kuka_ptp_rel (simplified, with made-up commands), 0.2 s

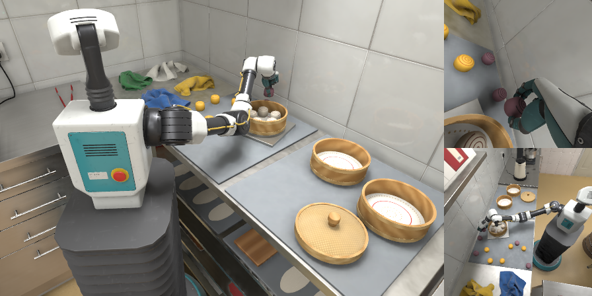R joints 55 37 64 20 -75 -14, 604 -593 140, 10 -26 -96, 98 -15 14, 38, tips 15 19 124, 24 72 125, 6 72 125, -10 42 59, -22 41 53. Torso joints 378. Base. Camera -733 -270 759, 81 -6 -58, -7 -100 1

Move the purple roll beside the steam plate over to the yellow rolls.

PTP_REL {A1 -0.18, A2 -5.84, A3 2.38, A4 -7.62, A5 -1.37, A6 4.61}
GRIP(22.5)
